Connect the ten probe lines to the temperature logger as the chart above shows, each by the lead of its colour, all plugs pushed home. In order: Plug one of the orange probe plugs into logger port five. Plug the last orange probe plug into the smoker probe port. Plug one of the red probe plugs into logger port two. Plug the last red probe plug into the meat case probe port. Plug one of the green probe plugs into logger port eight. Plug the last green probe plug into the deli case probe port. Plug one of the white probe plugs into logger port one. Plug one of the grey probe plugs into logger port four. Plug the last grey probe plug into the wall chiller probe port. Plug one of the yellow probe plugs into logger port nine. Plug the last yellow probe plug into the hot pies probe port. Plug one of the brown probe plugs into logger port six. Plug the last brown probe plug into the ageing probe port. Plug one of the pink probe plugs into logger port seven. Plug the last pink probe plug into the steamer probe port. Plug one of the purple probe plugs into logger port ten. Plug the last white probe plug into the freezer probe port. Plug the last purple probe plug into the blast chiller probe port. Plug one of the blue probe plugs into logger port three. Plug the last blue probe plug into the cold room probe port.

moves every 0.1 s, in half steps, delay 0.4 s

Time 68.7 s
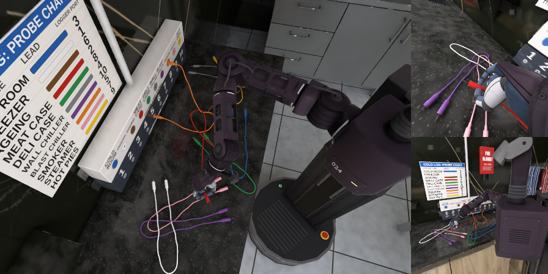C560 R493714310513595470405504470000t514530590i517549591m505538553r492536547l482535543e515652396

hold
hold
hold
hold
E499501
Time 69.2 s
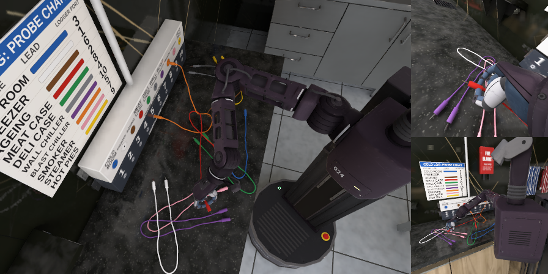C560 R493714305514594470405503468000t514530590i517549591m505538553r492536547l482535543e514652391

E486500
E460500
E425500
E393500
E373500
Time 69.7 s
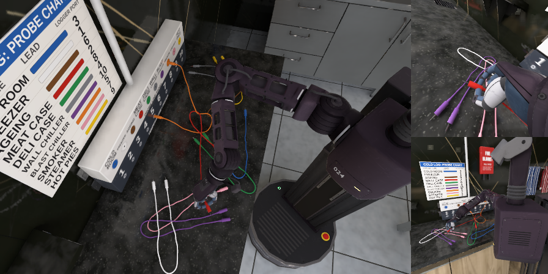C560 R493714305514595470405504468000t514530590i517549591m505538553r492536547l482535543e513652390

E370500
E383500
E413500
hold
hold
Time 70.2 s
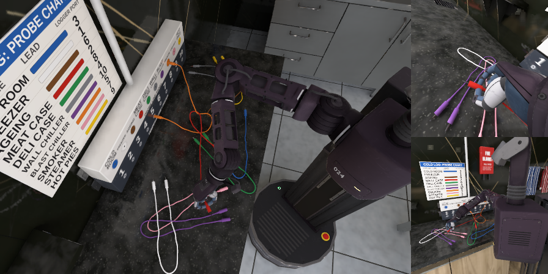C560 R493714305514595470405504468000t514530590i517549591m505538553r492536547l482535543e513652390

hold
hold
hold
hold
hold
